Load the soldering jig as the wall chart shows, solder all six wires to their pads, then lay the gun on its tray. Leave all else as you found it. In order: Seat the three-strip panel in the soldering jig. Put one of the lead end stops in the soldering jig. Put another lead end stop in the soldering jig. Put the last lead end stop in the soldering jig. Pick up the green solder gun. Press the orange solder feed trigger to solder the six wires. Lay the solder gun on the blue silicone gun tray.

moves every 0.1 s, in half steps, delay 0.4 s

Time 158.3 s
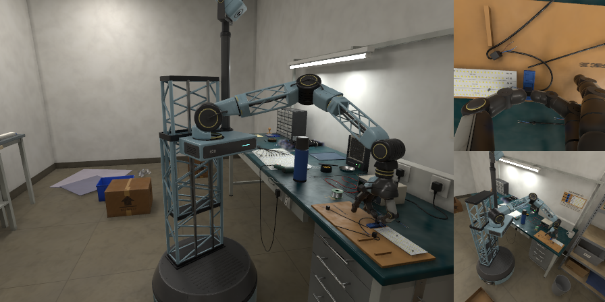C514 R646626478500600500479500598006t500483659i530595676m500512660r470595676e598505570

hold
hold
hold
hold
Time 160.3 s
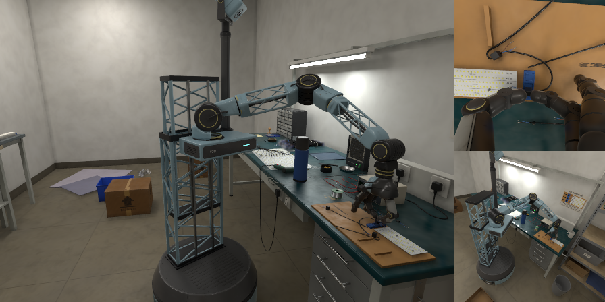C514 R646626478500600500479500598006t500483659i530595676m500512660r470595676e598505570

hold
hold
hold
hold
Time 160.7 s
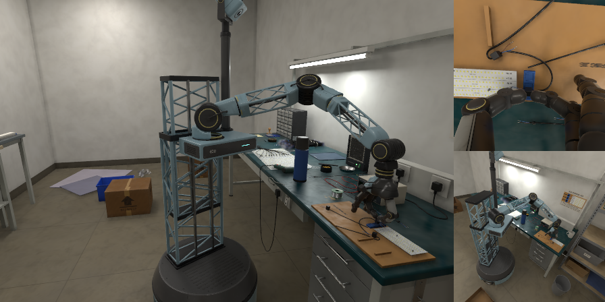C514 R646626478500600500479500598006t500483659i530595676m500512660r470595676e598505570

hold
hold
hold
hold
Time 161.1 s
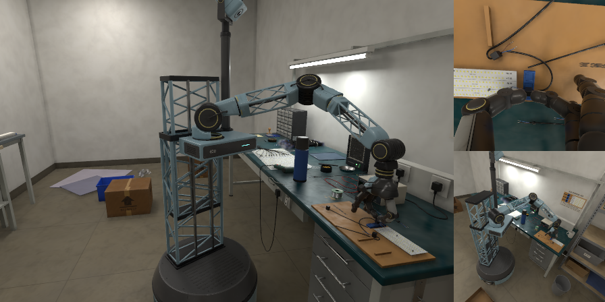C514 R646626478500600500479500598006t500483659i530595676m500512660r470595676e598505570

hold
hold
hold
hold
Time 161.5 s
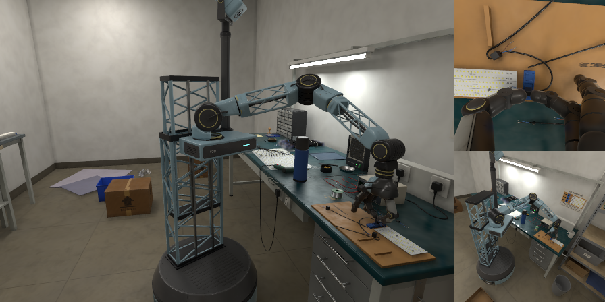C514 R646626478500600500479500598006t500483659i530595676m500512660r470595676e598505570

hold
hold
hold
hold
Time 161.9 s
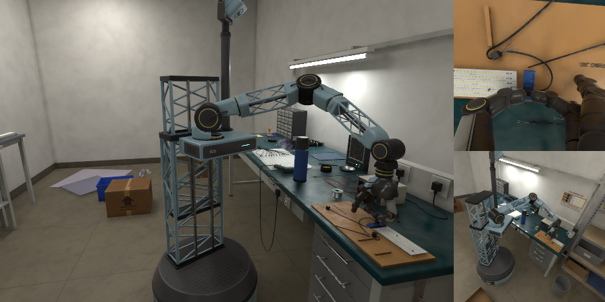C514 R646626478500600500479500598006t500483659i530595676m500512660r470595676e598505570

hold
hold
hold
hold
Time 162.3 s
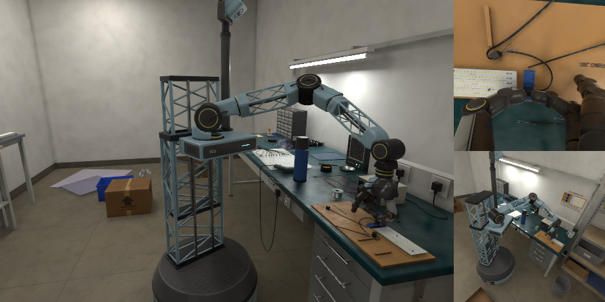C514 R646626478500600500479500598006t500483659i530595676m500512660r470595676e598505570

hold
hold
hold
hold
